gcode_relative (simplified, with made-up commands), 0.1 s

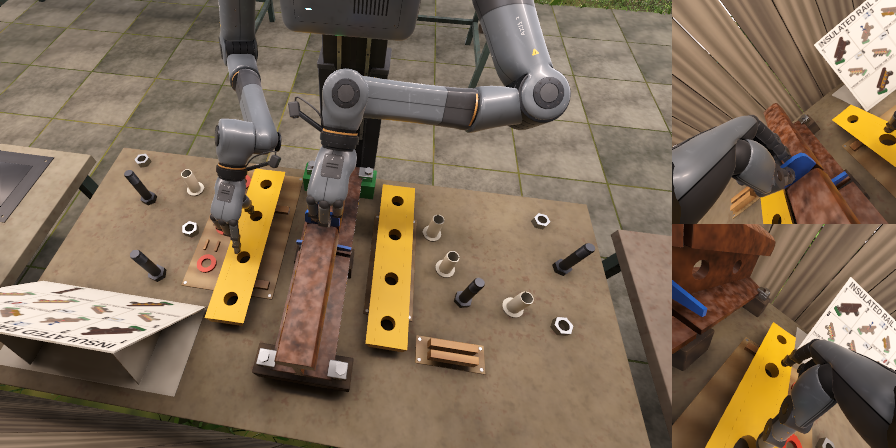R 467 -201 83, 4 -1 -100, 99 -12 4, 66, tips 17 -10 123, 29 101 125, 6 44 75, -13 41 67. L 494 8 242, 6 -1 -100, -100 5 -6, 1, tips 17 -37 123, 24 -55 125, 6 -55 124, -14 -43 56. Base. Camera 840 87 795, -51 -8 -86, -15 99 0

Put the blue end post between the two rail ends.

T1 G91 G1 X0.0 Y0.0 Z0.0 A0.0 B0.0 C0.0 S65.5
T2 G91 G1 X-0.8 Y-0.1 Z-5.7 A0.0 B0.0 C0.0 S0.0
